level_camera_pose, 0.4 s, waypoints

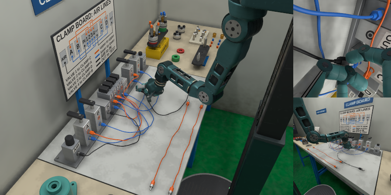R -28 932 1176, -65 62 45, -38 -77 51, 25, tips 0 29 106, 13 8 134, -15 9 136. Base. Camera 973, 0 64 77, 100 0 0
R493733544435562545462423551025t500500500i500500500m500500500 B500500500

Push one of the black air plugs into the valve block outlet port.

R493733540443578526436438546010i490494492m512493491
